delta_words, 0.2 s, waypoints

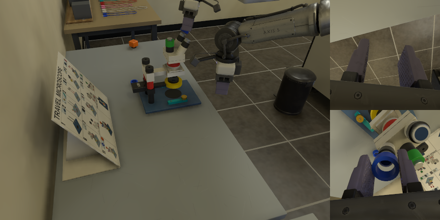R 88 376 991, -20 96 -22, -19 -25 -95, 36. L 187 461 683, 0 100 0, 19 0 98, 44. Base. Camera 694, 0 64 77, 100 1 0

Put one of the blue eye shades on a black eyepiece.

R left 2 down 7 near 1 close 5 L right 0
